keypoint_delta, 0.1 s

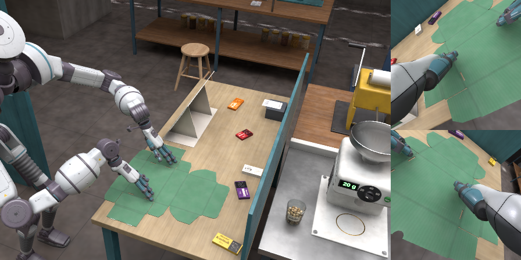R -283 1339 1315, -19 98 8, 91 21 -36, 37, tips 72 128 91, 38 177 120, 5 192 123. L -193 1334 1557, -21 97 9, -91 -23 35, 36, tips 73 -128 92, 38 -177 119, 6 -191 124. Base. Camera 2135, 2 60 80, 100 -3 0

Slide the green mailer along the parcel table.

R502505495492496503483499507t499500500m501492508 L500505497500498500491498503t500500500i500500500m500504504 B500500500
